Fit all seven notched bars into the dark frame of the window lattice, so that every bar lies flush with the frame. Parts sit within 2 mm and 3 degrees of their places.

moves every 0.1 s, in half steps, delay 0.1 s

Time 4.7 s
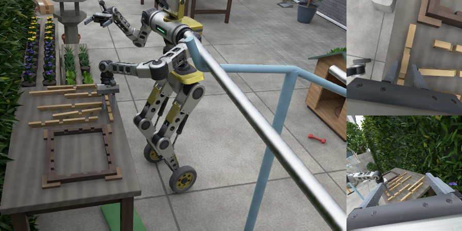C533 R396690769466507406406506534110e458739846 L434762655509594467403500474034e495697647

hold
L500500500
hold
L500500500500500500466
hold
hold
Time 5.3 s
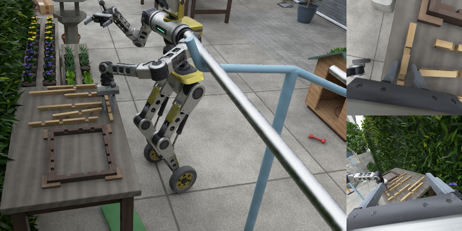C533 R396690769466507406406506534110e458739846 L433763655509594467403500474026e495697647

hold
L500496500
L500478500
L503454495500502500500
L519438469500516500500
L538434437500532500500
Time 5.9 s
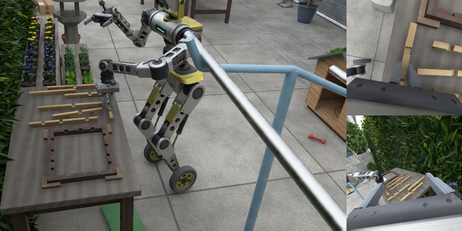C533 R396690769466507406406506534110e458739846 L434756654508594467403500476015e497693645

L556456408500544500500
L567482393500552500500
L572498387501556498500
L572500387501558498500
L572502387500558500500e618486486
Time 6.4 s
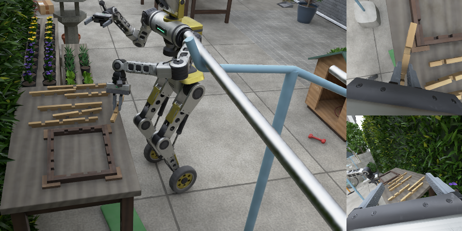C533 R396690769466507406406506534110e458739846 L450749628493594467402500520015e528688633

L571502388500558500500e607486496
L571502388500558500500e597492505
L571502388500560500500e579496509
L570502390498558499500e559496509
L566506399498554499500e535500507
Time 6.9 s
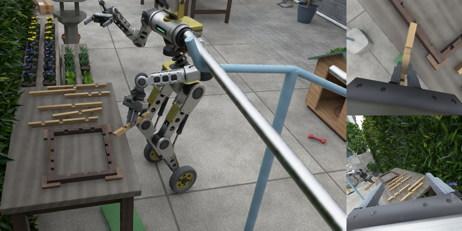C533 R396690769466507406406506534110e459738846 L468749601478594474422499563015e548686634

L551510423499542502500
L535512448499528502500
L516508475498516499500
hold
hold
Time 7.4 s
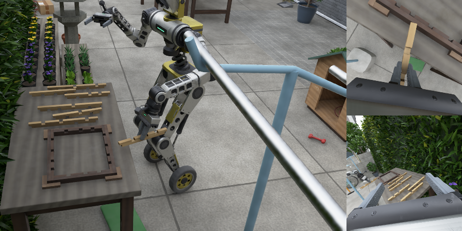C533 R396690769466507406406506534110e459738846 L479751583470594482447500585015e553686635

hold
hold
hold
B500500506
B500500516
B500500528
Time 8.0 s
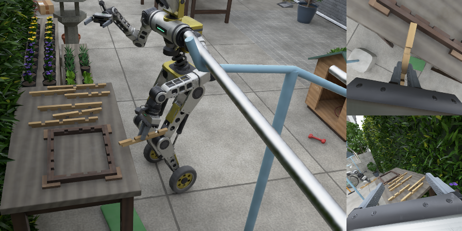C533 R396690767468507405406506532110e457738845 L483751582471594481446500584015e555686635

R501500498 L503500499 B500500538
B500500548
R501500498 L503500499 B500500557
L503500499 B500500565
B500500572
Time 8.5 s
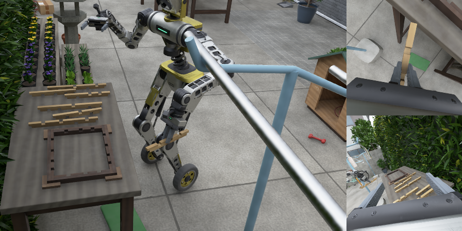C533 R397690744486507401401506514110e443738832 L517751579475594476431500572015e578686645

L502500501 B500500576
R501500498 B500500579
B500500580
B500500580
B500500577
